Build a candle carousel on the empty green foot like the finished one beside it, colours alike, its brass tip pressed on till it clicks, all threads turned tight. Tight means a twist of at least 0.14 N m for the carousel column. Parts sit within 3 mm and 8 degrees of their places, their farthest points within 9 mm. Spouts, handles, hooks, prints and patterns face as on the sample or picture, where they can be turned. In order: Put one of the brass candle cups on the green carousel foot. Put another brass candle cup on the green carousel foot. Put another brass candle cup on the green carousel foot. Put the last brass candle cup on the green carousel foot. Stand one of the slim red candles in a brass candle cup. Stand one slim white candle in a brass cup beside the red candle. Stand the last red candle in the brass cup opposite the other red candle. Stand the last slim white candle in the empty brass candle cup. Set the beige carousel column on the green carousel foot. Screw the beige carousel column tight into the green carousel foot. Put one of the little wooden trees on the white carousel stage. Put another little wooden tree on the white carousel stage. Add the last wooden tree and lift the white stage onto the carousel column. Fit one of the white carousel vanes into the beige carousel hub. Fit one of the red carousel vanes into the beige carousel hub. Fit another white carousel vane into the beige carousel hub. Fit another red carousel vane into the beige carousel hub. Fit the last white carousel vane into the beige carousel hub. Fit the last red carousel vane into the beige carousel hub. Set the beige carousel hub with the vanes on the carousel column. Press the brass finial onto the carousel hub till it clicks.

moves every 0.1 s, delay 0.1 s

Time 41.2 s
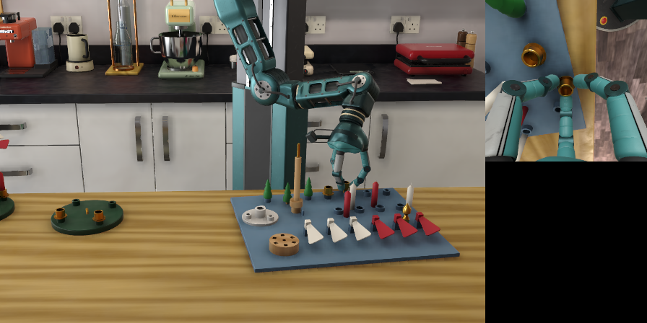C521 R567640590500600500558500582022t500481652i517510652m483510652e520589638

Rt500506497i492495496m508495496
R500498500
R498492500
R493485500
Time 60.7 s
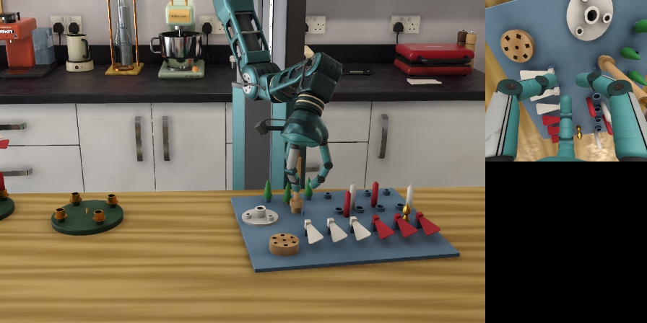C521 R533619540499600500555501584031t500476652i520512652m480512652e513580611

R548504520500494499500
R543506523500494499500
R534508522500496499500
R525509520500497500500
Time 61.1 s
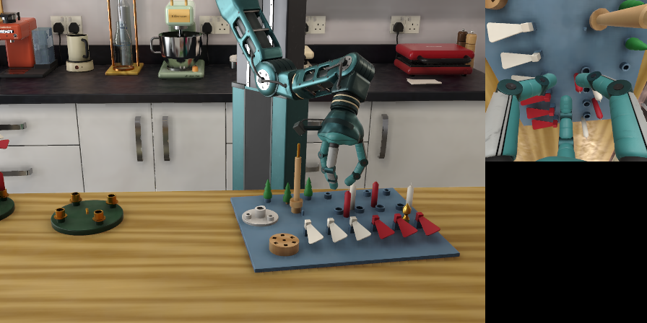C521 R556621549500600500547500588031t500476652i520512652m480512652e523578614

R514510514500497500500
R507509508
R502505503
hold
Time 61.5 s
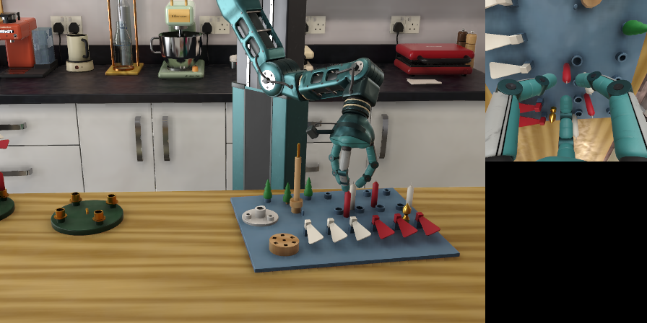C521 R562625555500600500544500590031t500476652i520512652m480512652e525579618

R500500500
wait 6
R500505501
R500510501
R499515500
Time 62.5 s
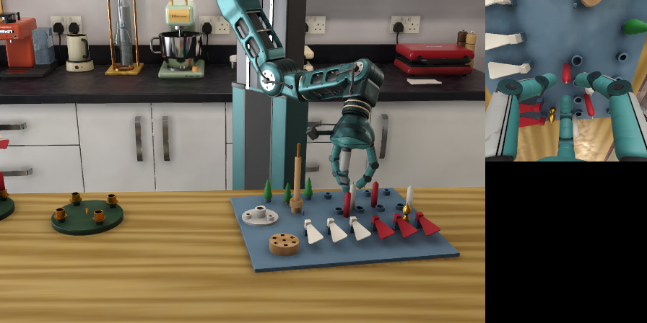C521 R562626555500600500544500590031t500476652i520512652m480512652e525579618

R499517500
R500515500
R500510500
R500505500
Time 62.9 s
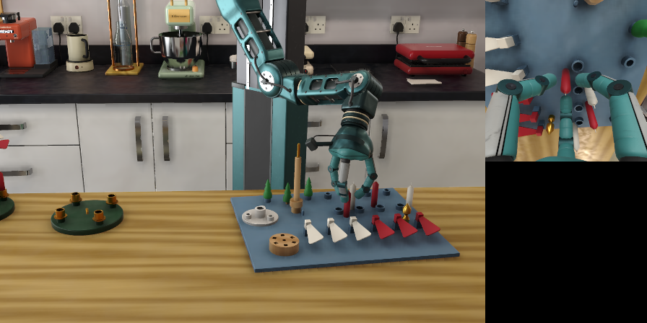C521 R562633555500600500544500590031t500476652i520512652m480512652e525580619

hold
hold
hold
Rt500505500i496498500m504498500
R500501500t500510500i491495500m509495500
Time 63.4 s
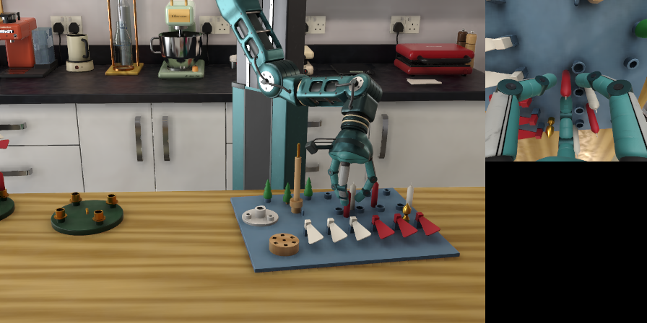C521 R562634555500600500544500590031t500476652i520512652m480512652e525580619

Rt500504500i497498500m503498500
Rt500504498i493496497m506496497
Rt500501500i498499500m501499500
Rt500503501i497498501m503498501
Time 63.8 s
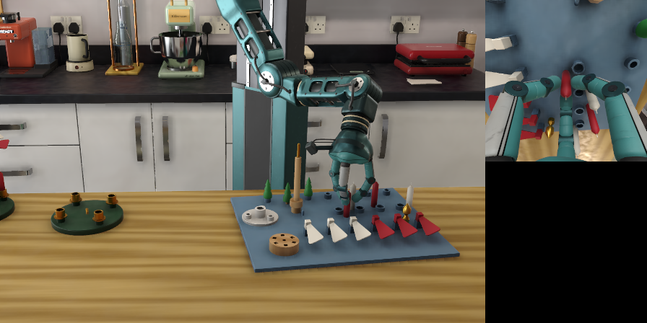C521 R562634555500600500544500590016t500483651i514508651m486508651e525580619

Rm501499502
R500498500i499500500m501499500
R499492499t500505497i492496496m507496496
R495484496500501500500t500511494i486492491m514492491
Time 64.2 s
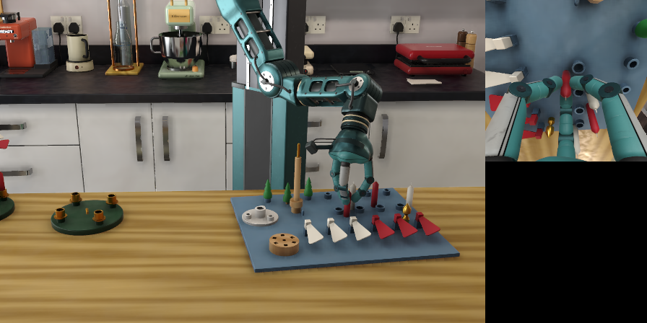C521 R562634555500600500544500590013t500485653i512507653m487507653e525580619

R485479488500502500500t500514492i482490488m517490489
R473478481500504500500i483490489
R462481478501505500500
R455484478501505500500t500512494
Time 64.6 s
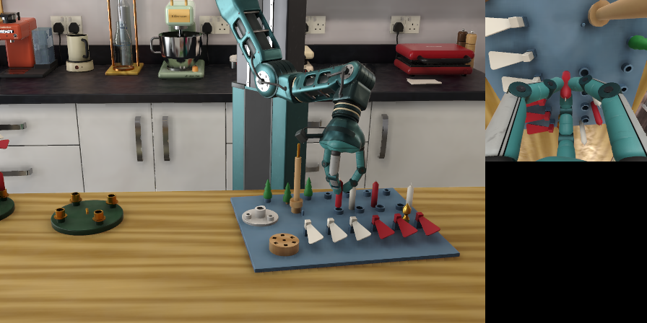C521 R554625549500600500548500588009t500487651i511506651m489507651e522579616

R451487481500504500500
R448489486500504501500
R447491491500505501500
R447492493500505500500
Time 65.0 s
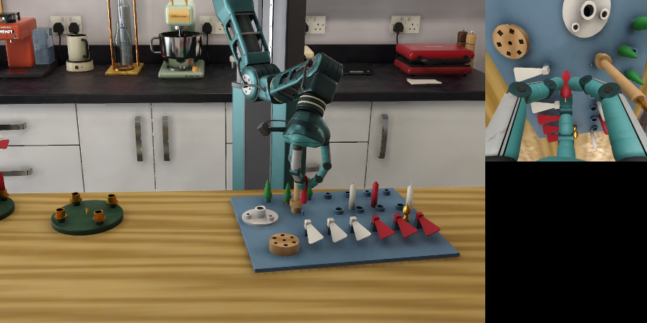C521 R532620542500600501554500584009t500487651i511506651m489507651e513581612

R446494496500505500500
R446495498500505501500
R446496502500505501500
R446496504500505500500
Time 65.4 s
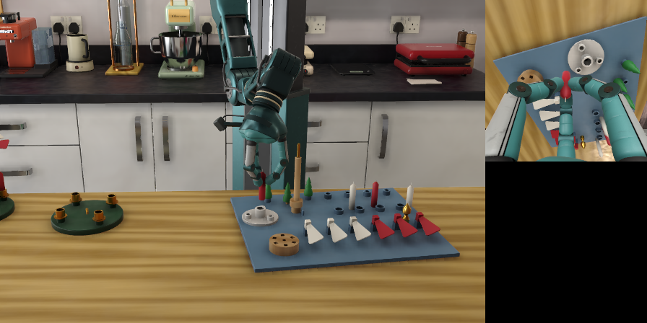C521 R509617540500600500560500580009t500487651i511506651m489507651e503584612

R446496506501505500500
R446496507500505501500
R446498510500505501500
R446499511500505500500
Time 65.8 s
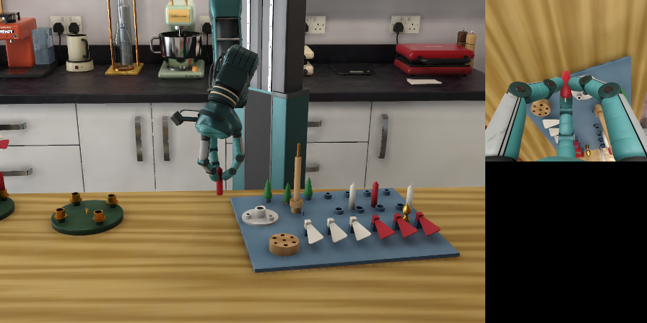C521 R485615543500600501566500575009t500487651i511506651m489507651e493586615

R447498513500505500500
R448499514500505501500
R448500515500505501500
R448500517500505500500
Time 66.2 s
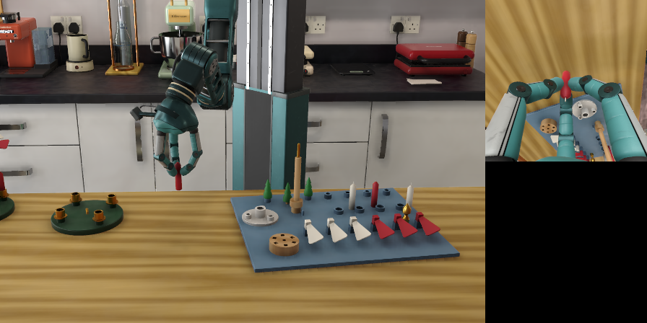C521 R462615549500600501571500570009t500487651i511506651m489507651e484588618

R449501518500504500500
R450502519500504501500
R452503520500505501500
R455504520500505501500
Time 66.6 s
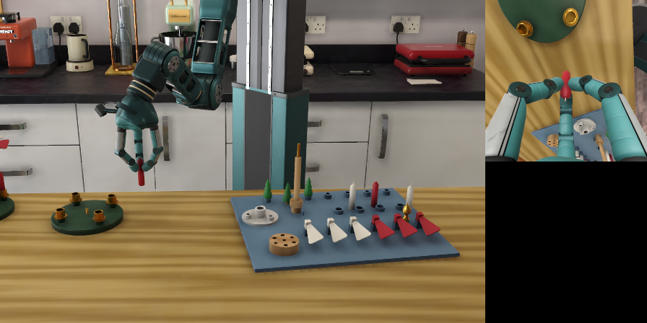C521 R441616557500600501576500565009t500487651i511506651m489507651e476589622

R462505517500504501500
R470506514500503500500
R480508510500502500500
R489508506
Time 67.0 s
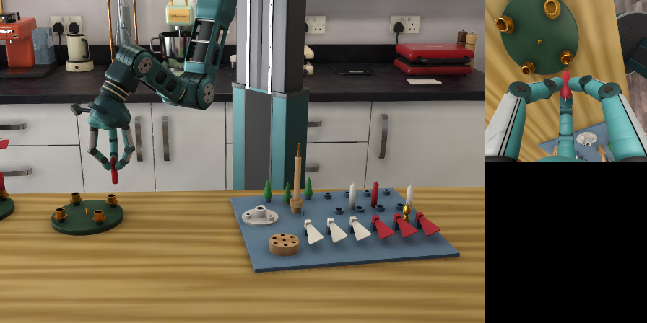C521 R425618564500600500579499561009t500487651i511506651m489507651e470590625

R496505503500501501500
R499501501
hold
hold
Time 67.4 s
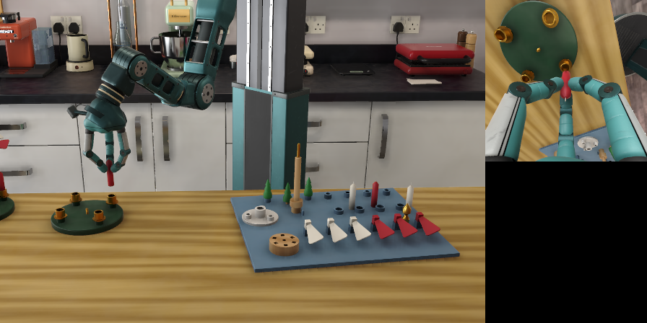C521 R423620565500600500580500560009t500487651i511506651m489507651e469590627

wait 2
R500507500499500499500
R499514500498500499500
R499515501498500499500
R500512500
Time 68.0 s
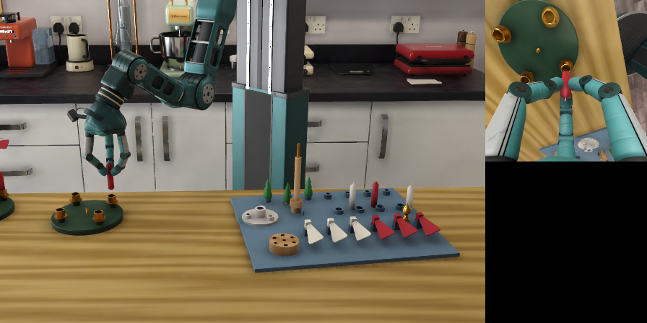C521 R423623565500600499580500560009t500487651i511506651m489507651e469591628

R500510500
R500508500
R500507500
R501508500i484491490m516490490
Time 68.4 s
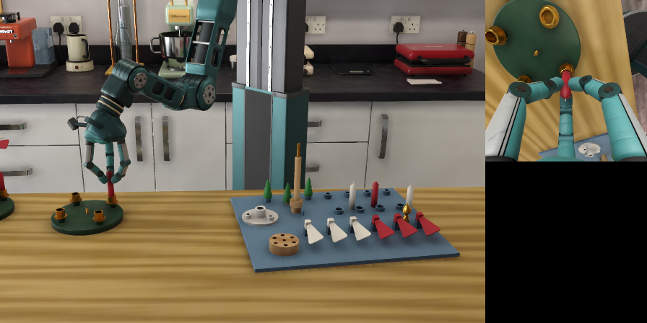C521 R423627565501600498580500560009t500487651i511506651m489507651e470591629

R501510501
R501511501
R501511501
R501511501
